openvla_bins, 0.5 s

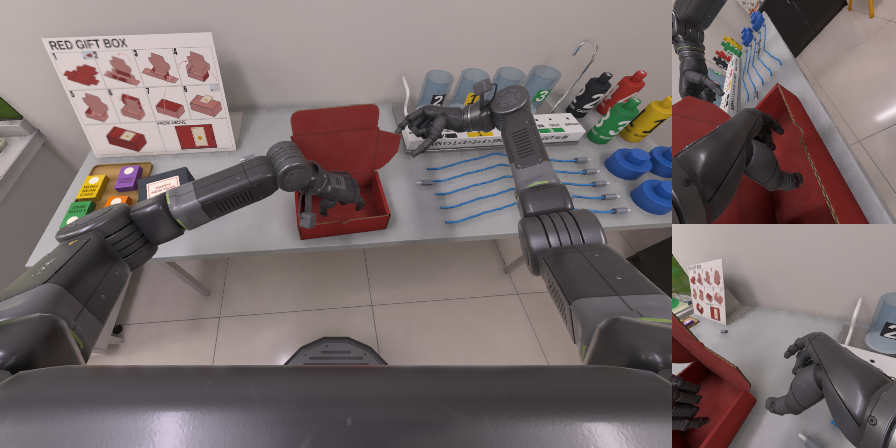R 182 -212 687, -69 58 43, -35 -79 50, 47, tips 15 4 125, 15 89 125, 6 44 74, -10 40 66, -21 40 59. L 14 -35 678, -3 37 93, -98 16 -9, 46, tips 15 -5 125, 15 -89 125, 6 -44 74, -10 -41 66, -21 -39 60. Base. Head 0 58. Camera 1455, 0 -53 -85

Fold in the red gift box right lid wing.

91 121 138 121 114 145 126 128 128 128 128 128 128 128 128 128 128 128 128 128 128 128 128 140 146 128 128 128 123 128 128 128 128 128 128 128 128 128 128 128 128 128 128 128 128 128 128 128 128
